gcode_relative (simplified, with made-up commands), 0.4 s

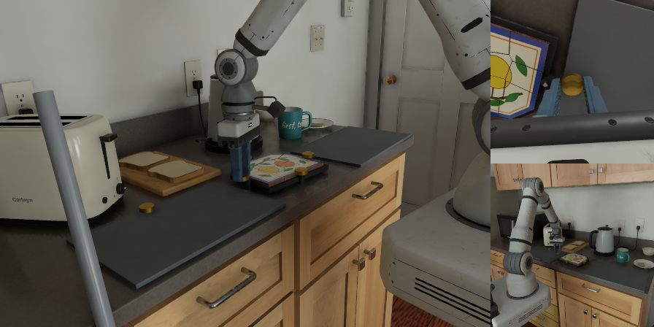R 491 216 53, 0 0 -100, -45 89 0, 30. Base. Camera -167 722 351, 75 -59 -32, -63 -78 -4

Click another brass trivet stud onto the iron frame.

G91 G1 X18.2 Y-27.9 Z-0.1 A0.1 B0.0 C-3.9 S18.9
